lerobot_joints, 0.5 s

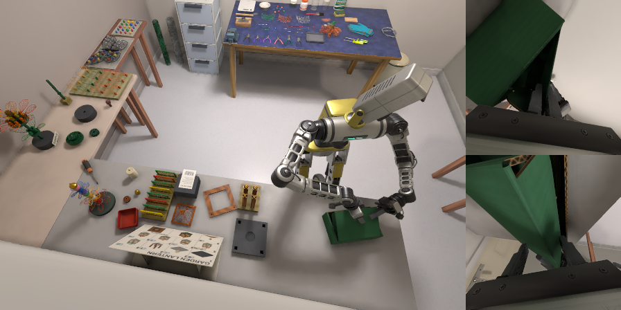R joints 96 40 -102 114 -95 43 -16, 438 -13 120, 24 56 -79, -96 3 -27, 62. L joints 18 35 -26 113 89 -45 70, 450 43 119, 36 -91 -20, 47 -1 88, 8. Torso joints 356. Base. Camera 685 -630 1232, -50 2 -86, 8 100 -2
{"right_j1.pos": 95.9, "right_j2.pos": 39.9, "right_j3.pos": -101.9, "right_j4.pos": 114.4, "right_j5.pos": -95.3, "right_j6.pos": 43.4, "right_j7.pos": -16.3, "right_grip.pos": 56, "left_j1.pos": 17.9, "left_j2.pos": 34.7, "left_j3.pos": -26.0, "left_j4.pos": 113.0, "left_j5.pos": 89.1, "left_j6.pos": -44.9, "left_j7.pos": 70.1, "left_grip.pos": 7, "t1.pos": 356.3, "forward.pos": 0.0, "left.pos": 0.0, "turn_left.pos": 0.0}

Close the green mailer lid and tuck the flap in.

{"right_j1.pos": 96.3, "right_j2.pos": 40.9, "right_j3.pos": -105.1, "right_j4.pos": 119.0, "right_j5.pos": -108.7, "right_j6.pos": 40.1, "right_j7.pos": -8.2, "right_grip.pos": 54, "left_j1.pos": 14.5, "left_j2.pos": 34.2, "left_j3.pos": -25.4, "left_j4.pos": 112.6, "left_j5.pos": 92.7, "left_j6.pos": -42.8, "left_j7.pos": 59.0, "left_grip.pos": 5, "t1.pos": 355.5, "forward.pos": -0.1, "left.pos": 0.0, "turn_left.pos": 0.0}
